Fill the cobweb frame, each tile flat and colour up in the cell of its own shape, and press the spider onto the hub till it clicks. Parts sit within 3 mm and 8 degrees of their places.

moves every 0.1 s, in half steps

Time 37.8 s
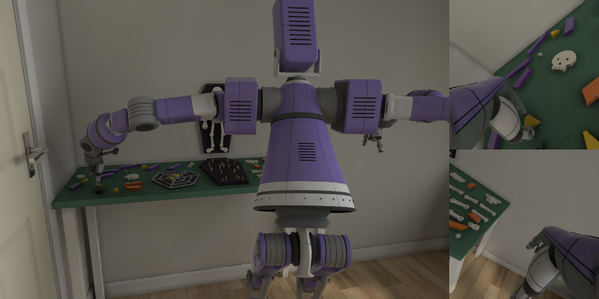C514 R663574575500600500487500599072t515488623i515606624m506544574r490540566e680521478 L368609548492600496534499406014t515474625i515433626m507457574r490460566e434529491

L500518500t500494500i501508500
L500508500t500494500
L500504500t500494500i501508500
Lt501495498i501507497
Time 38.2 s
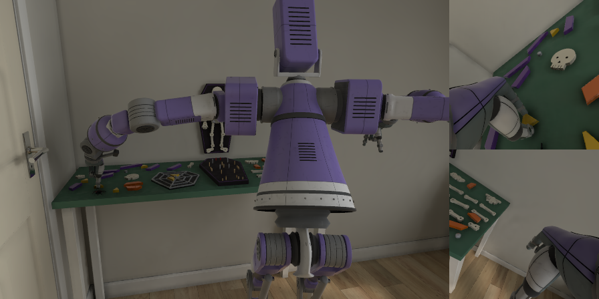C514 R663574575500600500487500599072t515488623i515606624m506544574r490540566e680521478 L368610548492600497534500406009t515471625i515437627m507457574r490460566e434530492

Lt501490497i502512496m500500497r500500498
Lt502484495i503516494r500500497
L502498496m500500497r500500497
L502490496i503516494m500500497r500500497
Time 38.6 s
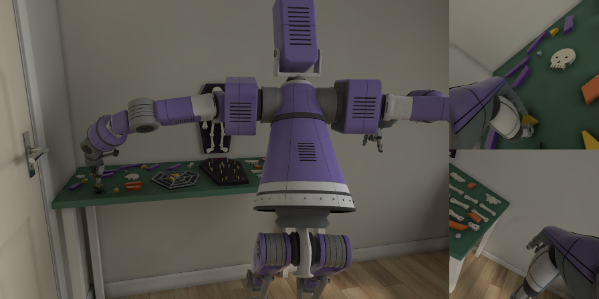C514 R663574575500600500487500599072t515488623i515606624m506544574r490540566e680521478 L368610548492600497534500406008t515470624i516438626m507457571r490460563e434530491

L501476498i502516495m500500497r500500497
L500464500m500500497r500500497e500474489
L500470500e499478493
L500486500m500500497r500499497e500490496
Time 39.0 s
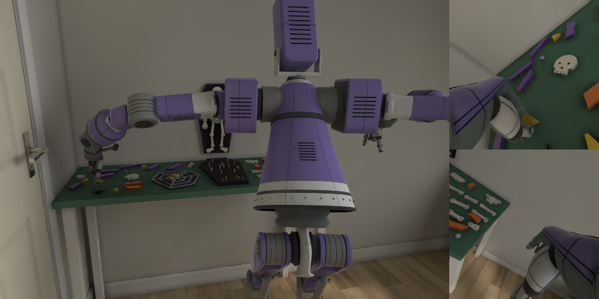C514 R663574575500600500487500599072t515488623i515606624m506544574r490540566e680520478 L368604548492600497534500406008t515470625i515438626m507456568r490459559e434526490

Le501498498
Lm500500497r500499498
hold
Lm500499498r500499499
L502498501499498502500
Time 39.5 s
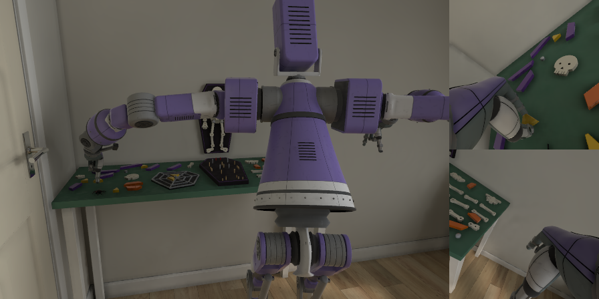C514 R663574575500600500487500599072t515488623i515606624m506544574r490540566e680520478 L368604548492600497534500406008t515470625i515438626m507456564r490458557e435526490

L512488503500494500500
L526480505500490500500
L542482510500484500500
L554488516500478500500e507442485
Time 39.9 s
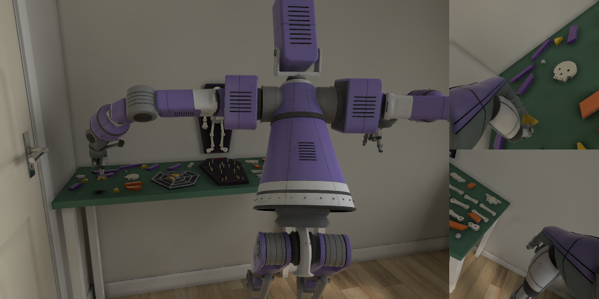C514 R663574575500600500487500599072t515488623i515606624m506544574r490540566e680520478 L373600549492600496541499409009t515470625i515438626m507455563r490457556e435519486

L562492517500476500500e505432502
L556494517502478501500e506426520
L549500513503482499500e504438530
L542502510501486498500e504460521
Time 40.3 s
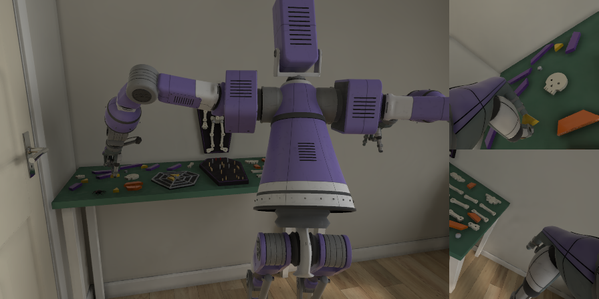C514 R663574575500600500487500599072t515488623i515606624m506544574r490540566e680521478 L384599552491600495553500415009t515470625i515438626m507455563r490457556e437504489

L538502508499486497500e504484502
L535502509501486498500e504506482
L533500510502486501500e503516475
L533500509500486500500e502512481
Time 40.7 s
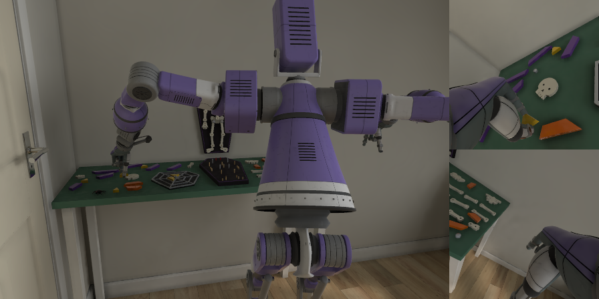C514 R663574575500600500487500599072t515488623i515606624m506544574r490540566e680521478 L393600555493600495562500422009t515470625i515438626m507455563r490457556e437504487

L542500510500484500500e501510487
L579502520498470499500
L615500532500456500500
L630500537499450502500
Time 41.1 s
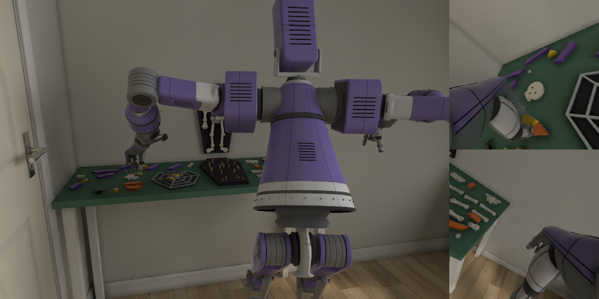C514 R663574575500600500487500599072t515488623i515606624m506544574r490540566e680521478 L409600559494600493578500437009t515470625i515438626m507455563r490457556e437509485

L635500537499448502500
L637502538500448500500
L633506536500448500500
L620512530498454499500
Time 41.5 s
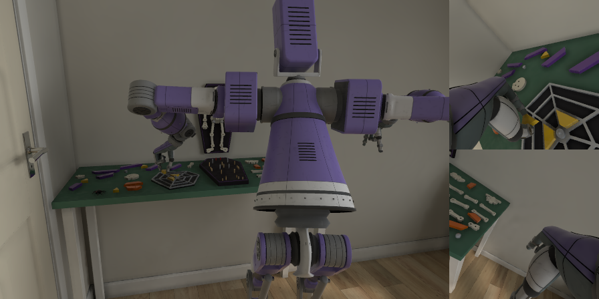C514 R663574575500600500487500599072t515488623i515606624m506544574r490540566e680521478 L437600567496600493595502470009t515470625i515438626m507455563r490457556e432518502

L600516526498462499500
L563516515496476498500
L530514507496490498500
L510508502498496499500
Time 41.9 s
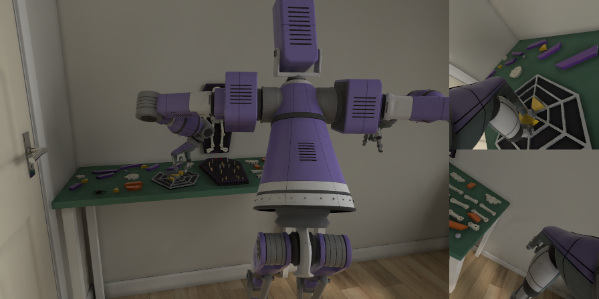C514 R663574575500600500486500599072t515488623i515606624m506544574r490540566e680521478 L452602571498600491599501488009t515470625i515438626m507455563r490457556e433526519

hold
hold
hold
L500510500503502499500
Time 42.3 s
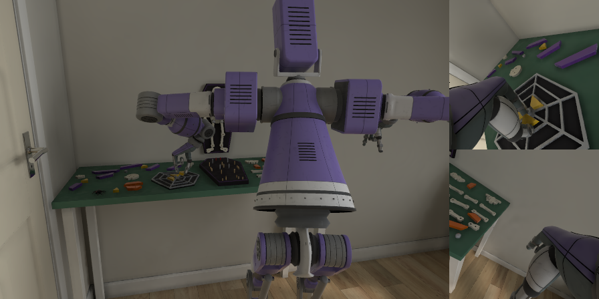C514 R663574575500600500487500599072t515488623i515606624m506544574r490540566e680521478 L452603571498600491599501489009t515470625i515438626m507455563r490457556e433527520

L500520500503504499500
L501524498
L502520501t501488497i502512497
L500512500t501496499i501504499
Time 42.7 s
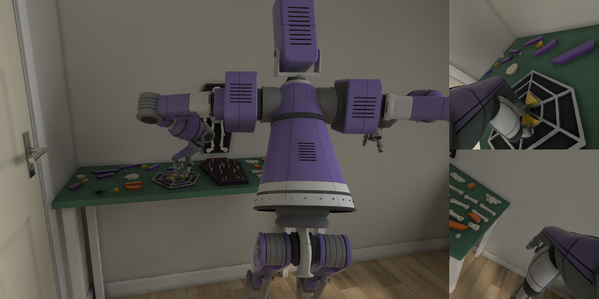C514 R663574575500600500487500599072t515488623i515606624m506544574r490540566e680521478 L452607571498600492599501487009t515471625i515438626m507455563r490457556e433528521

Lt500501500i500499500
Lt500501500
Lt500501500i499498500
Lt500502500i499497500
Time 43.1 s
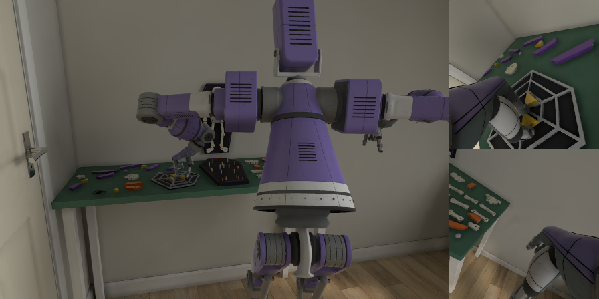C514 R663574575500600500487500599072t515488623i515606624m506544574r490540566e680521478 L452607571498600492599501487012t515474625i515438626m507455563r490457556e433528521

Li499496500
Li499495500
L500500500501500503500
L503494499502500516500i499494501
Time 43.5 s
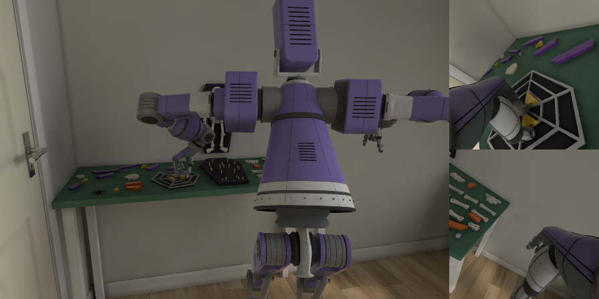C514 R663574575500600500487500599072t515488623i515606624m506544574r490540566e680521478 L452607571496600492599503487013t515475625i515437625m507455563r490457556e433528521

L503488499504500530500i499494501
L499490502504500530500t500499500i499494501
L494496504505500524500t500498500m500500501e508510530
L490498502502500516500i500501500m500501505r500501504
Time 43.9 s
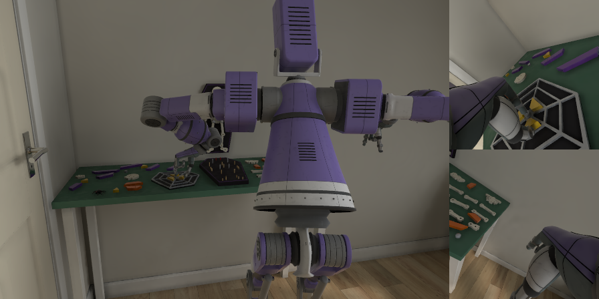C514 R663574575500600500487500599072t515488623i515606624m506544574r490540566e680521478 L451605571477597495597523488015t515474625i514431626m507456564r490458556e435532528

L488498501m500500502
L493494497i500503500m500500502r500501505
L498484495m500500502r500501504
L498476484r500501503
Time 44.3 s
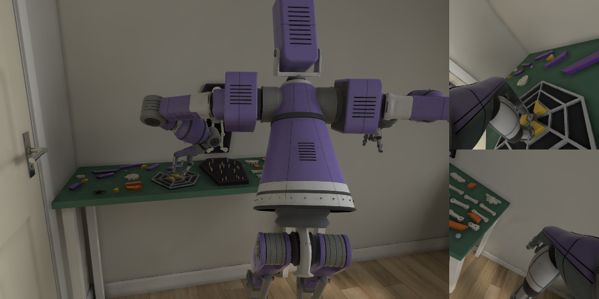C514 R663574575500600500487500599072t515488623i515606624m506544574r490540566e680521478 L449604571475597494596524488013t515473625i515433626m507456567r490459562e435531527

L497476477i500501499m499500502r500501503
L497484481m499500502
Lt500499500m500500502r500500502
Lm500500502
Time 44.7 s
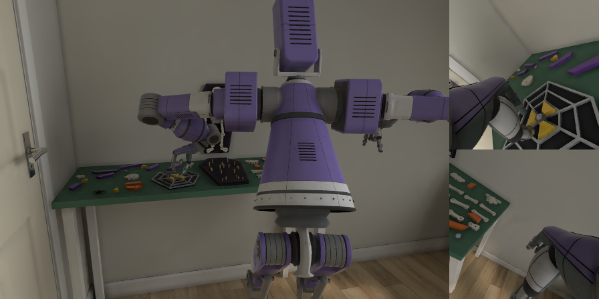C514 R663574575500600500487500599072t515488623i515606624m506544574r490540566e680521478 L449600568475597495596524488012t515473625i515434625m506456570r490460565e434529523

Lm500500502
L502498501500502500500t500502499i500498500m500500502
L510480507500508500500m500500502
L523462517501516498500t500502500m500500502
